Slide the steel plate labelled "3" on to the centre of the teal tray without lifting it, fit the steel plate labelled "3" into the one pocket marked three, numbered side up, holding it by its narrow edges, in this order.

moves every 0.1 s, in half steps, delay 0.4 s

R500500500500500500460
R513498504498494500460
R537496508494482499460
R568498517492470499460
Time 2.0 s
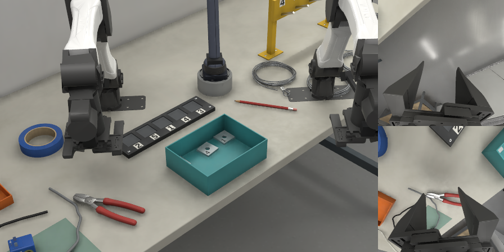C536 R438721528502600502600498504075 L584724534499600501600501505075

R601500527488458498475
R625494530486448498500
R635490528482444497500
R638496523483444495500
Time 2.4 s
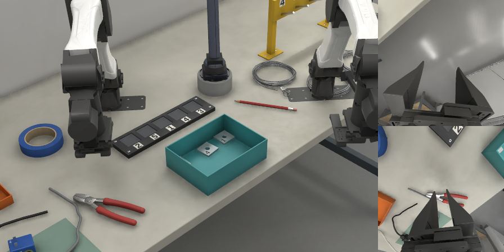C536 R441722528502600503600498508002 L584724534498600501600501505075

R641506517485444495500
R639514517486444498500
R633516518486446500500
R620532520489448502500
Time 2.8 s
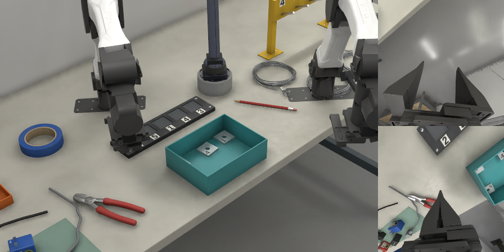C536 R460722533502600500595498532000 L584724534498600501600501505075

R602556521493452505500
R577578515495458505500
R550592506495468505500
R524596502497476506500
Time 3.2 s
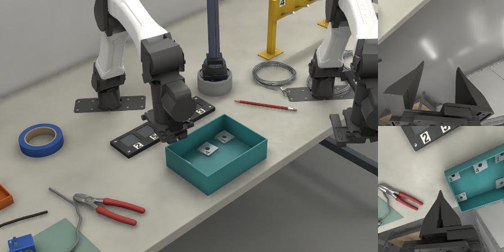C536 R480723538505600496583498556000 L584724534498600501600501505075

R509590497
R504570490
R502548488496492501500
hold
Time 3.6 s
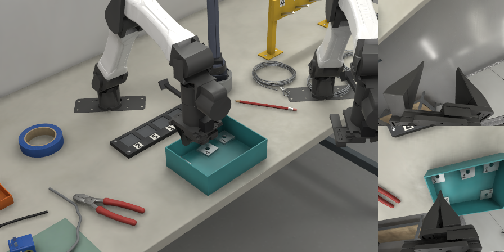C536 R490732541505600496572499569000 L584724534498600501600501505075

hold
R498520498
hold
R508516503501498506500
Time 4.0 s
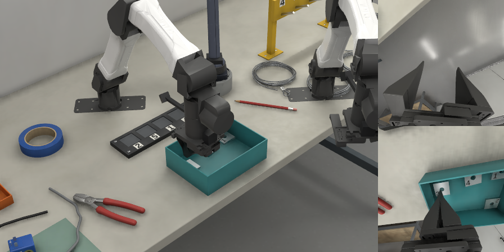C536 R490738541505600495570500571000 L584724534498600501600501505075

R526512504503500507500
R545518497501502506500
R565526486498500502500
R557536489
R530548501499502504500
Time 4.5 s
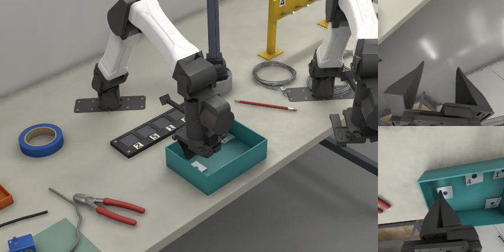C536 R491739540506600494570500571000 L584724534498600501600501505075

R509552508501502506500
R499552508503502507500
R492548511505502509500
hold
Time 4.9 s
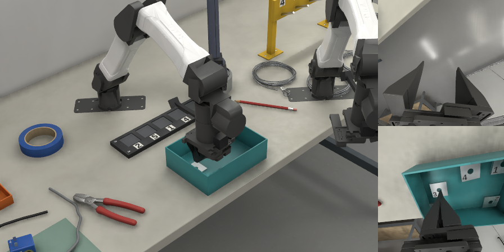C536 R498741539506600494569500572000 L584724534498600501600501505075

hold
R515532507506502503500
R535526508506502499500
R548526518509502497500
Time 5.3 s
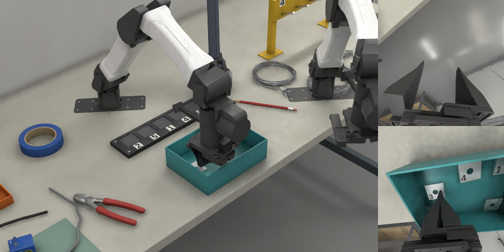C536 R499744540506600494569500572000 L584724534498600501600501505075

R558526530511502498500
R562526543511500498500
R560528552512500500500
R553528557
R549528559
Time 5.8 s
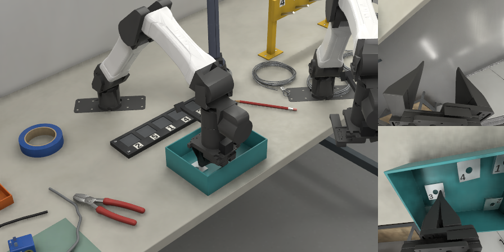C536 R501744540505600495570500572000 L584724534498600501600501505075

R544530556
R540534551510504500500
hold
R523536532
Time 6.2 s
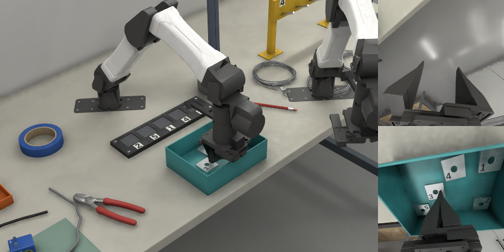C536 R508744545506600496569499572000 L584724534498600501600501505075

hold
hold
R517536523
R520536524
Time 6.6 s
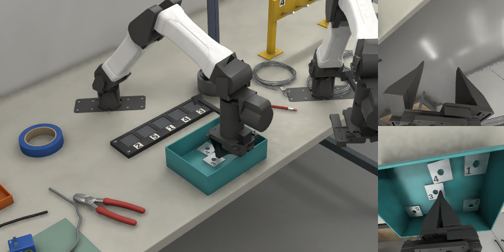C536 R511744549506600496569499572000 L584724534498600501600501505075

R523536522
R525530522508500499500
R524502516505500497500
R522472512501500494500
R521458509
R515448505499500494500
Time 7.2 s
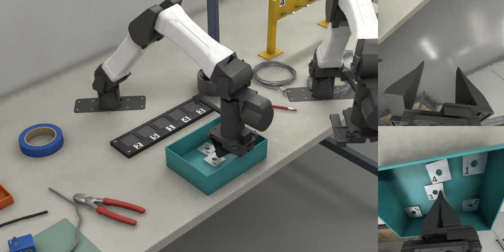C536 R511744549506600496570499571000 L584724534498600501600501505075

R512452504
hold
hold
hold
